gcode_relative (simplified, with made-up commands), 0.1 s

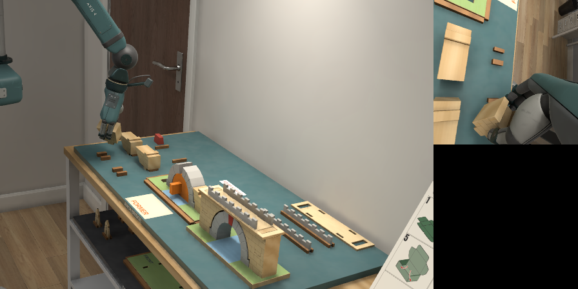R 158 452 109, -54 16 -83, 60 -63 -50, 35, tips 16 20 124, 21 70 125, 4 70 125. Base. Camera 1809 -203 732, -79 50 -35, 51 86 7

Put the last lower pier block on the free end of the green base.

G91 G1 X0.9 Y3.8 Z2.0 A2.9 B0.1 C6.0 S20.4
